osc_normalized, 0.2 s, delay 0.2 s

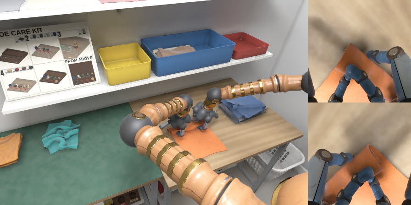R 823 -54 33, 29 5 -96, -96 0 -29, 49, tips 0 -37 179, 139 0 161, 0 32 181, 22 0 137. L 821 91 33, 29 -5 -96, 96 0 29, 50, tips 0 37 179, 139 0 161, 0 -33 179, 22 0 137. Base. Camera 79 498 920, 73 -26 -64, -33 -94 1

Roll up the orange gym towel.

[0.000, -0.001, 0.015, 0.003, 0.009, 0.000, 0.48, 0.000, 0.000, 0.000, 0.000, 0.000, 0.000, 0.000, 0.000, 0.000, 0.000, 0.000, 0.000, -0.001, 0.001, 0.018, -0.003, 0.006, 0.000, 0.49, 0.000, 0.000, 0.000, 0.000, 0.000, 0.000, 0.000, 0.000, 0.000, 0.000, 0.000, 0.000, 0.000, 0.000, 0.000]
